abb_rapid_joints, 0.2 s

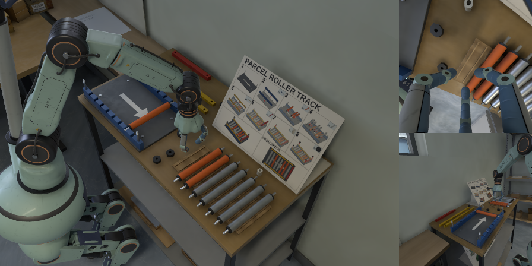R joints 19 10 105 6 54 53, 418 -136 94, 0 2 -100, 25 -97 -2, 41, tips 0 -28 147, 25 14 146, -25 14 147. Torso joints 138. Base. Camera 83 -930 1108, 28 60 -75, 90 -43 0
MoveAbsJ [19.0,10.5,104.6,6.2,54.2,53.1], vmax, fine, tool0;
g_MoveTo 40.8;
Set_thumb [0.0,-28.3,146.8];
Set_index [24.6,14.0,146.5];
Set_middle [-24.7,14.3,147.0];
Set_torso [138.0];
Set_base [0.0,0.0,0.0];

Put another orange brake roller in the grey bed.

MoveAbsJ [23.4,16.0,100.2,6.7,53.0,48.4], vmax, fine, tool0;
g_MoveTo 41.2;
Set_index [24.6,13.8,146.5];
Set_middle [-24.6,14.5,146.9];
Set_base [-0.1,-0.1,0.0];
